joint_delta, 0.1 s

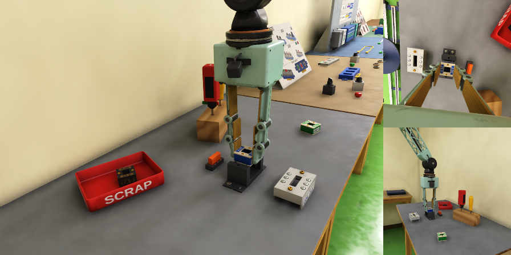R joints -12 49 95 0 37 -79, 846 168 76, 0 0 -100, 100 1 0, 42. Torso joints 161. Base. Camera 576 678 393, 59 -70 -41, -78 -63 -6

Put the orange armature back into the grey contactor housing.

R500503501500495500489 B500500500
